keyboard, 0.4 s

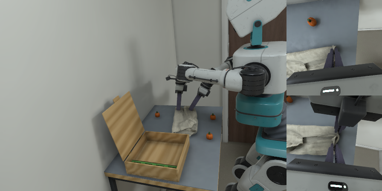R 235 583 1239, -54 84 7, 27 10 96, 7. L 157 584 1269, -16 98 -7, 24 11 96, 6. Base. Camera 609, -5 34 94, 99 14 0

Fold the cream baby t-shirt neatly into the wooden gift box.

R> a1 r19 s8 x5 L> a2 r19 s8 i1
